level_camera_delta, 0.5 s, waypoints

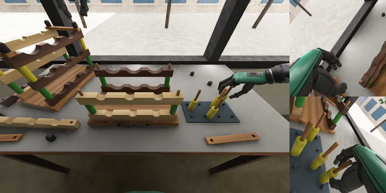R 394 340 355, -15 98 10, -82 -18 54, 33, tips 15 23 124, 23 71 125, 6 71 125, -10 41 66, -21 39 60. L -227 44 433, 0 100 0, -44 0 -90, 40, tips 15 -19 124, 23 -74 125, 6 -75 126, -10 -41 66, -22 -39 59. Base. Head 0 30. Camera 1185, 0 71 70, 100 0 0

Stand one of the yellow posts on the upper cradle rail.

R500515500500500500493t500506500i500495500m500495500r500500500l500500500 L500500500500500500499t500500500i500500500r500500500l500500500 B500500500 E500500
